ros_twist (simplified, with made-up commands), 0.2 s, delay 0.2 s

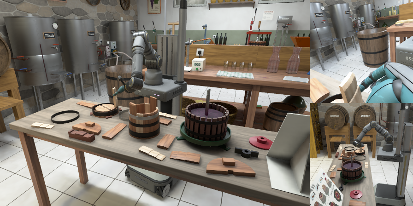R 424 -24 130, 38 -72 -58, -89 -46 -1, 18, tips 13 18 104, 13 60 105, 5 38 53. Base. Camera 1219 855 514, -75 -55 -36, -59 81 0

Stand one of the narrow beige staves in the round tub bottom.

twist: {linear: {x: 0.000, y: 0.003, z: -0.043}, angular: {x: 0.00, y: 0.00, z: 0.00}}
gripper: {position: 0.003}
thumb: {thumb_x: 0.000, thumb_y: 0.000, thumb_z: 0.000}
index: {index_x: 0.000, index_y: 0.000, index_z: 0.000}
middle: {middle_x: 0.000, middle_y: 0.000, middle_z: 0.000}
cmd_vel: {linear: {x: 0.000, y: 0.000}, angular: {z: 0.00}}
